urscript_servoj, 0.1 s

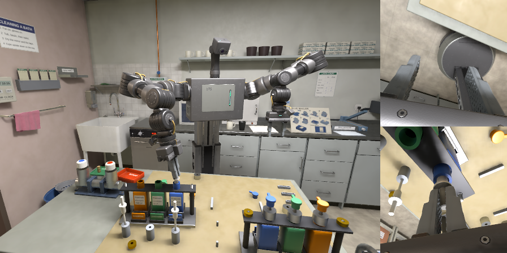R joints 103 42 -113 83 -63 15 -102, 615 -334 203, 13 20 -97, -83 56 0, 8. L joints 123 35 -119 135 -65 13 -4, 399 236 261, 0 0 -100, -18 -98 0, 60. Torso joints 834. Base. Camera 1252 -407 553, -95 19 -25, 20 98 0
servoj([1.7944, 0.7346, -1.9691, 1.4536, -1.1026, 0.2539, -1.7804]) # right
rq_move(237) # right
servoj([2.1462, 0.6039, -2.0784, 2.3549, -1.1315, 0.2209, -0.0743]) # left
rq_move(116) # left
set_torso([0.834])
set_base([0.000, 0.000, 0.0000])

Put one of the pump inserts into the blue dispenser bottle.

servoj([1.7640, 0.7364, -1.9711, 1.4500, -1.0772, 0.2347, -1.7859]) # right
rq_move(255) # right
servoj([2.1456, 0.6030, -2.0785, 2.3540, -1.1315, 0.2210, -0.0744]) # left
set_base([0.000, 0.000, 0.0002])
